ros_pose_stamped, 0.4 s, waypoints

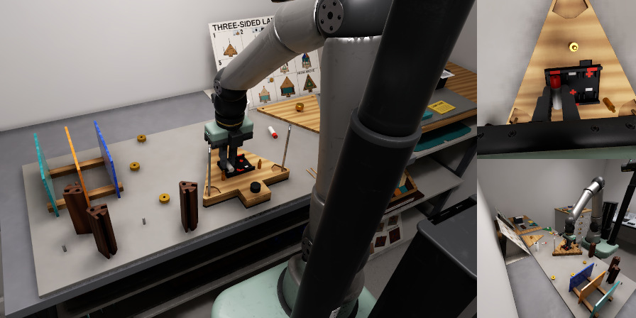R 412 19 67, 0 0 -100, 0 -100 0, 13. Base. Camera -210 366 660, 66 -40 -63, -48 -88 6
pose: {position: {x: 0.4122, y: 0.0191, z: 0.0674}, orientation: {x: 1.000, y: 0.000, z: -0.002, w: 0.000}}
gripper: {position: 0.0129}
base: {forward: 0.0000, left: 0.0000, turn_left: 0.000}

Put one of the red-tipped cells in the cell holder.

pose: {position: {x: 0.4120, y: 0.0191, z: 0.0578}, orientation: {x: 1.000, y: 0.000, z: -0.002, w: 0.000}}
gripper: {position: 0.0085}
base: {forward: 0.0000, left: -0.0003, turn_left: 0.000}
